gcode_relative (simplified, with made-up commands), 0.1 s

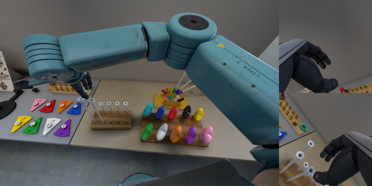R 447 118 320, 0 0 -100, 100 -4 0, 36, tips 15 22 124, 24 72 125, 7 73 125. L 508 300 656, 35 0 -94, -94 0 -35, 36, tips 15 -21 124, 24 -72 125, 7 -72 125. Base. Head -13 48. Camera 125 -18 624, 65 -15 -74, -23 -97 0

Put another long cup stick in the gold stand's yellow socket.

T1 G91 G1 X-0.2 Y-1.0 Z-9.1 A0.0 B0.0 C0.0 S35.7
T2 G91 G1 X0.0 Y0.0 Z0.0 A0.0 B0.0 C0.0 S35.5
